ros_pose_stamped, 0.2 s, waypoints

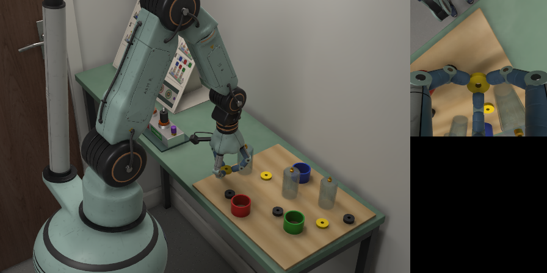R 319 19 905, 0 0 -100, 89 46 0, 27, tips 0 -22 131, 19 10 132, -18 10 132. Base. Camera -465 -1045 1991, 45 67 -59, 83 -56 -1
pose: {position: {x: 0.3188, y: 0.0188, z: 0.9051}, orientation: {x: -0.520, y: -0.854, z: 0.000, w: 0.001}}
gripper: {position: 0.0269}
thumb: {thumb_x: 0.0000, thumb_y: -0.0223, thumb_z: 0.1314}
index: {index_x: 0.0188, index_y: 0.0099, index_z: 0.1319}
middle: {middle_x: -0.0180, middle_y: 0.0101, middle_z: 0.1322}
base: {forward: 0.0000, left: 0.0000, turn_left: 0.000}

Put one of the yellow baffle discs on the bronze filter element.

pose: {position: {x: 0.3182, y: 0.0366, z: 0.9482}, orientation: {x: -0.527, y: -0.850, z: 0.002, w: 0.003}}
gripper: {position: 0.0128}
thumb: {thumb_x: 0.0000, thumb_y: -0.0197, thumb_z: 0.1305}
index: {index_x: 0.0120, index_y: 0.0072, index_z: 0.1285}
middle: {middle_x: -0.0119, middle_y: 0.0070, middle_z: 0.1290}
base: {forward: 0.0004, left: -0.0004, turn_left: 0.000}
